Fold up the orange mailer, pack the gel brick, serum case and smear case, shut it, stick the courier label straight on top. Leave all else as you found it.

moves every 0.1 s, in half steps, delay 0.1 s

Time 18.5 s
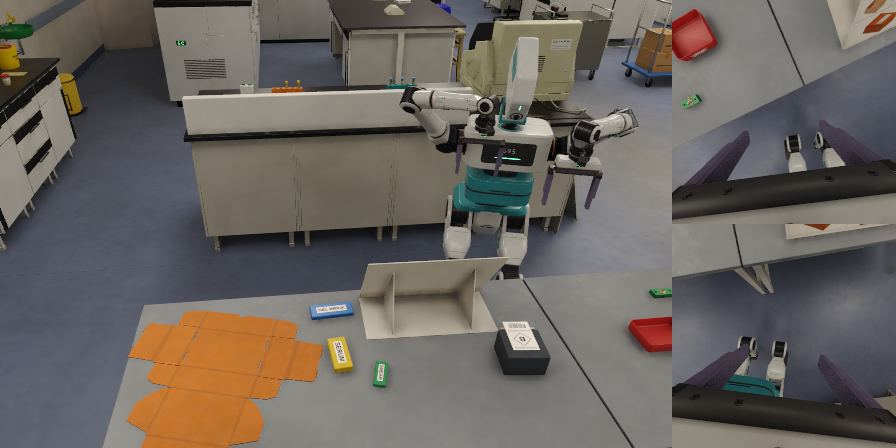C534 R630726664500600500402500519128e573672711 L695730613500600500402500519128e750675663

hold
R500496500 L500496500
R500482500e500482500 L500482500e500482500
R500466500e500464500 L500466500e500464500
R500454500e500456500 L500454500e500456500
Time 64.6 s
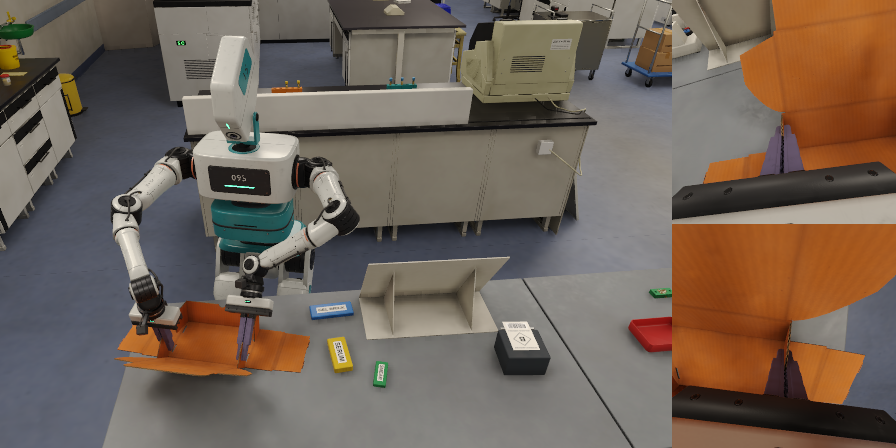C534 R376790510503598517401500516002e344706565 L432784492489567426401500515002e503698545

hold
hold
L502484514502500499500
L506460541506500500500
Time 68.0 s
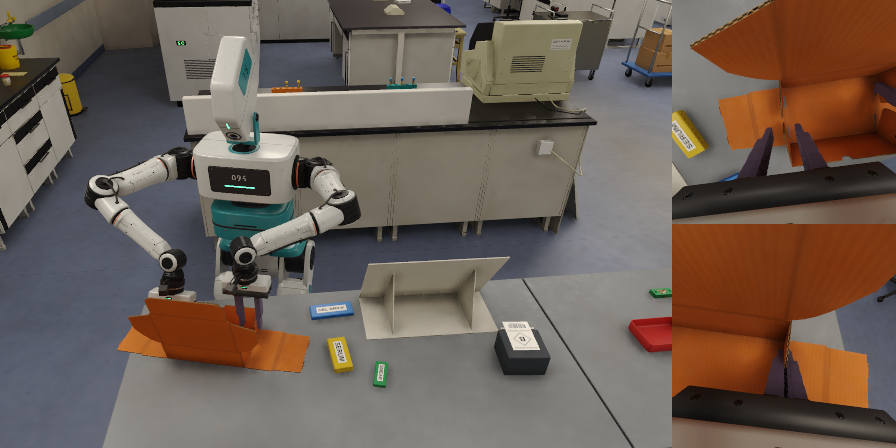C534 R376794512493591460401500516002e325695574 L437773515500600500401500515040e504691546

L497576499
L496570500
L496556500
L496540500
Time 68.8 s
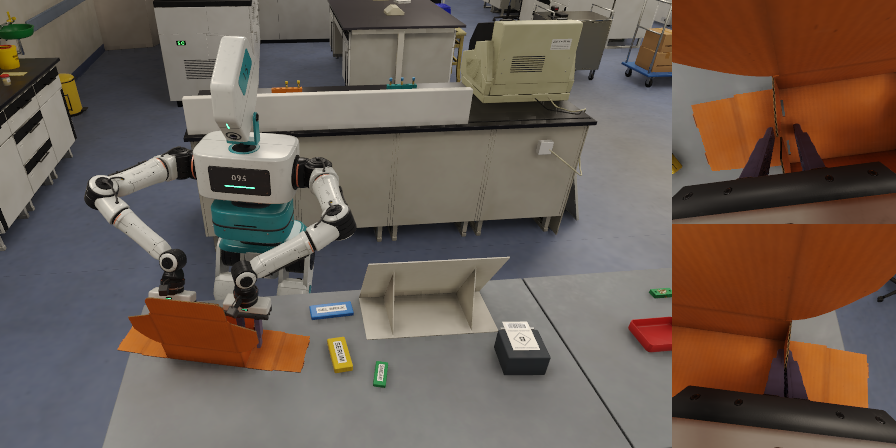C534 R376794512493591460401500516002e325695574 L436793515500600500401500515036e501702545

hold
hold
hold
hold
hold
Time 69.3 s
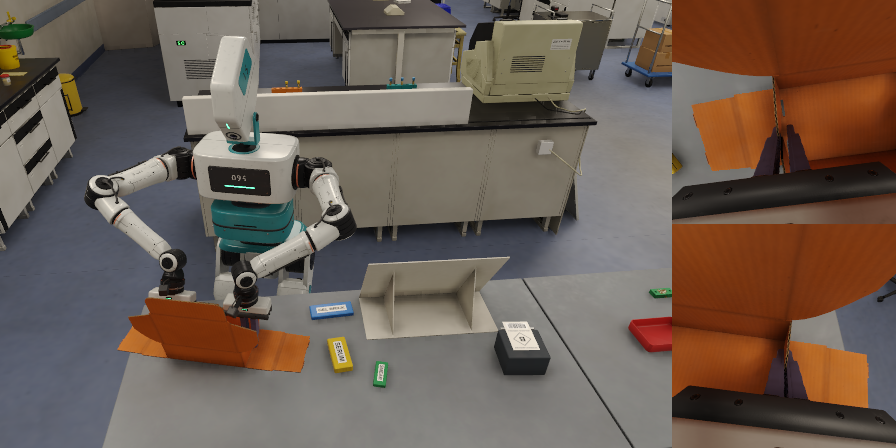C534 R376794512493591460401500516002e325695574 L436793515500600500401500515002e501701545

hold
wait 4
R500506500492500501500 L500508500
R499506498484498502500 L500516500
R499510498478498505500 L500526500
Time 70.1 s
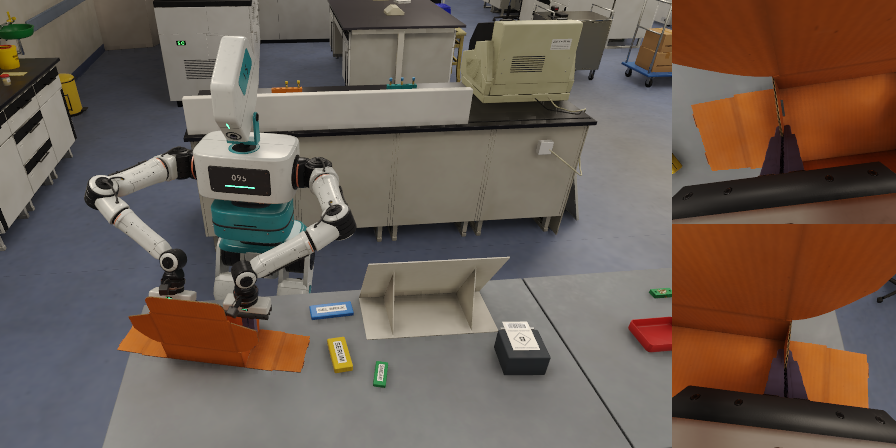C534 R376794512493591458401500516002e325695574 L436793515500600500401500515002e501702544

R499512498476500504500 L502534499
R501510497477500503500 L504536498
L504536498
R501506497494498500500
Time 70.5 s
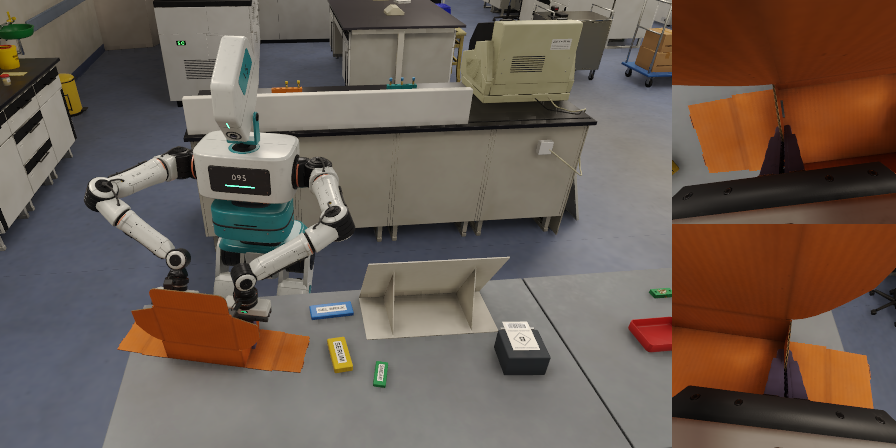C534 R376794513491585448401500516002e324698574 L436795515500600500401500515003e500703544

L504528500
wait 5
R499504498498500501532
R500502500500500500500
R500500500
R501494502
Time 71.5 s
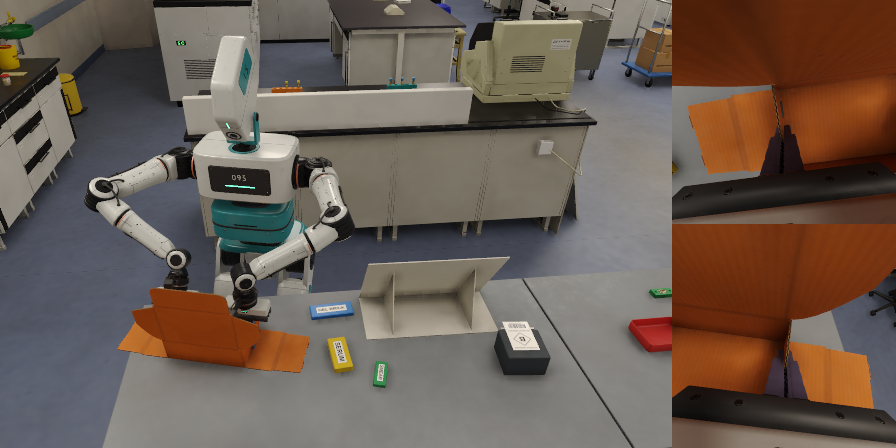C534 R376794513491585448401500516002e324698574 L435795515500600500401500515002e500703544

R502456510
R501414519e483436522
R497396525503500501500e480424530 Le497506499
R485406526508500499488
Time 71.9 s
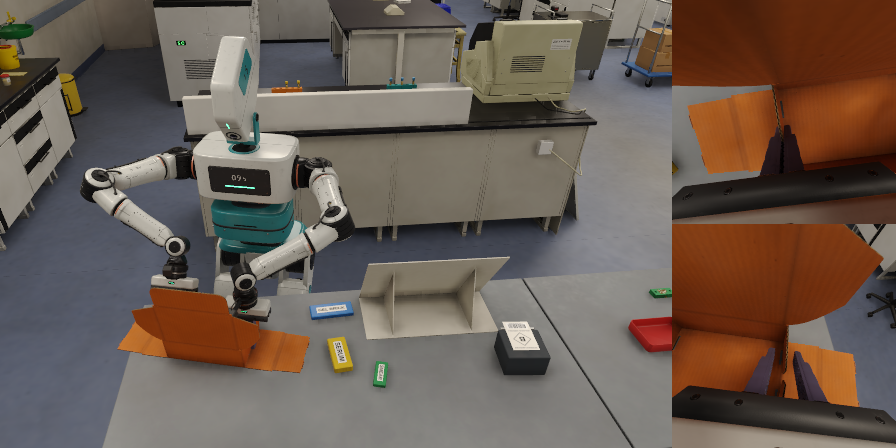C534 R376782516492585447401500516034e322691577 L435795515500600500401500515002e500703544

R449446528523500497500
R415490529535500496477
R397514528541500494500
R394522527541500494466
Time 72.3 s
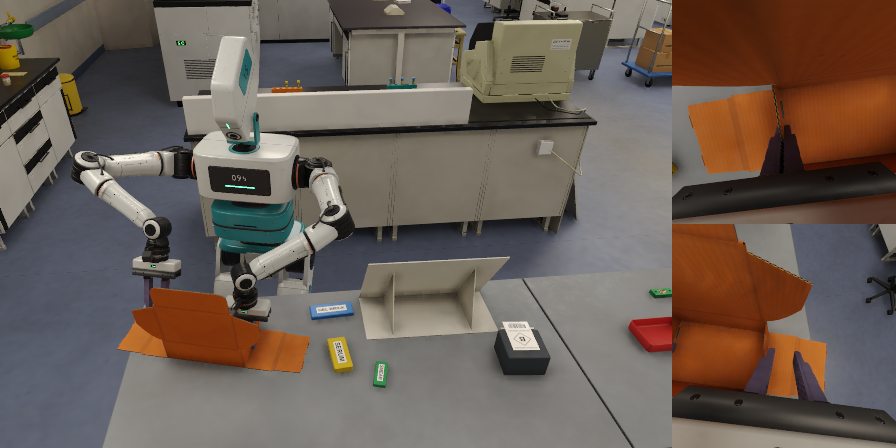C534 R363773523494593464401500516024e312682587 L435795515500600500401500515002e500702544

R396528526539500495500
R402540526537500495500
R419564519531500496500
R439584510521500498500e500534489
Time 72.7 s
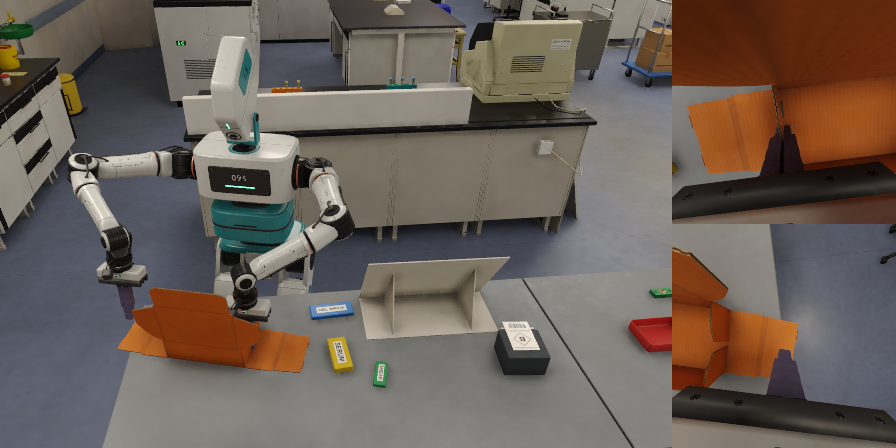C534 R341780529499600491401500516000e304688595 L435795515500600500401500515002e500702544

R458578504513500499500
R473556503507500501500
R485532500504500500500
hold
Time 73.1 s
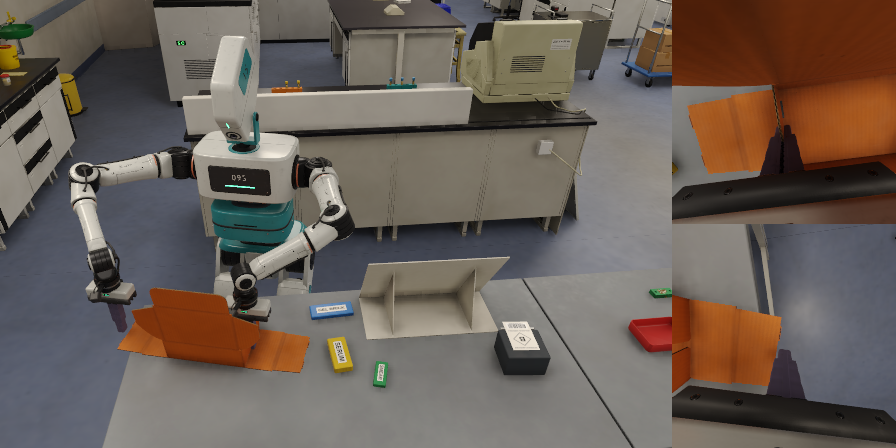C534 R333794531500600500401500516000e304695593 L435795515500600500401500515002e500702544

hold
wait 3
R501502497
hold
R501504497
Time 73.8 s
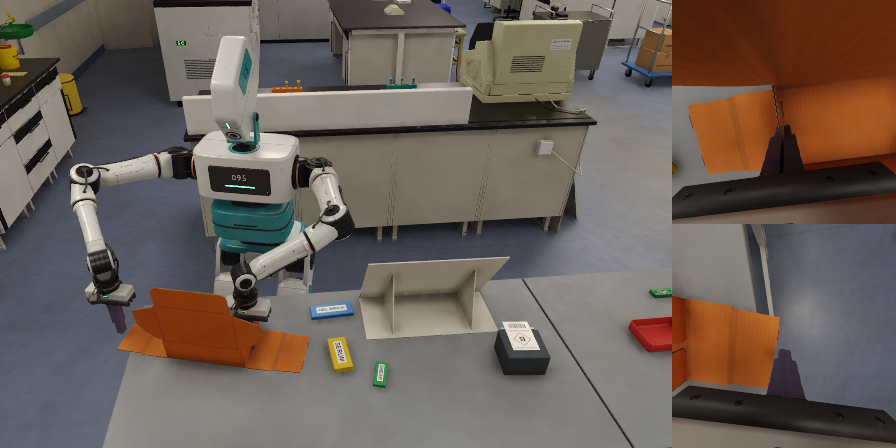C534 R333794531500600500401500516000e305695592 L435795515500600500401500515002e500702544

hold
hold
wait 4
R504510500
R510518502
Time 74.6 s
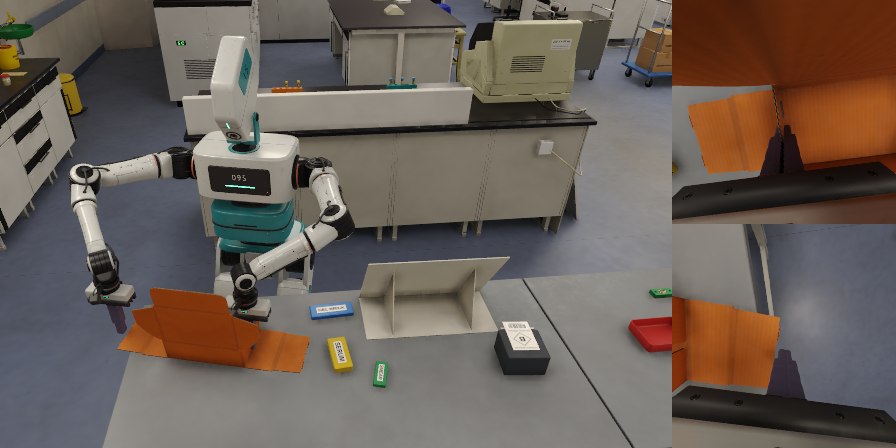C534 R333795531500600500401500516000e305695592 L435795515500600500401500515002e500702544

R522514500
R528504495500502500500
R523492493
R519480494
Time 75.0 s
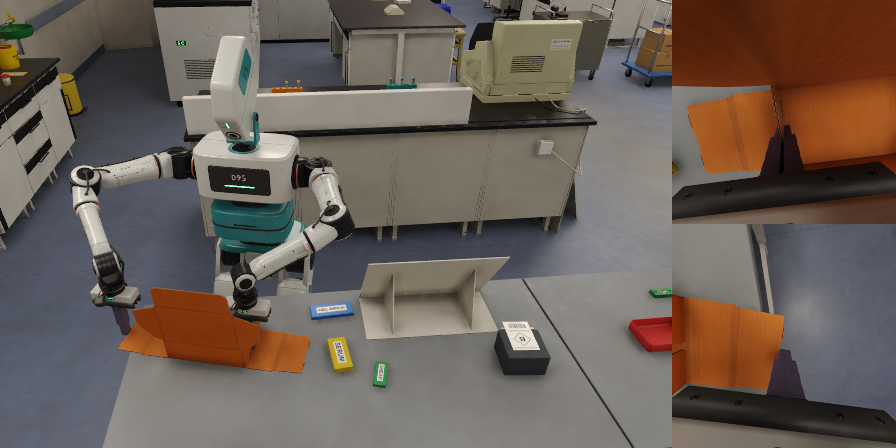C534 R336797531499600500401499517000e306696591 L436795515500600499401500515003e500702544

R519466494
R523460493
R529458492
R537458491
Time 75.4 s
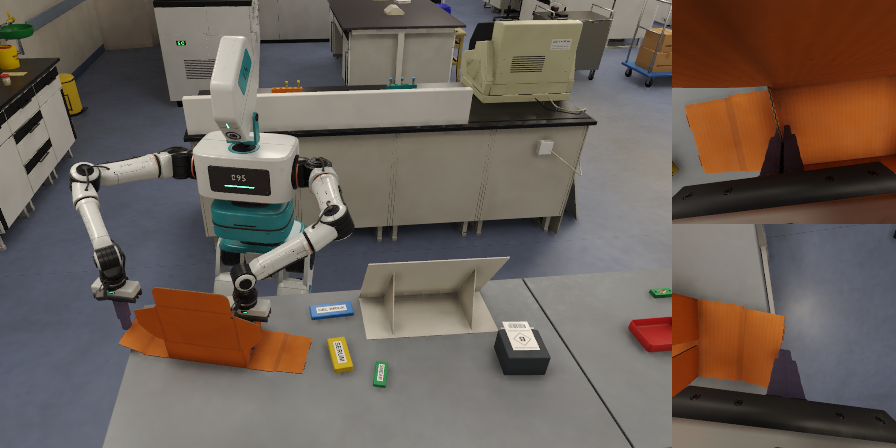C534 R338790531499600500401498517000e306693591 L436795515500600499401500515002e500702544

R547464489
R556470488e519480483
R563482489e525484477
R564496488
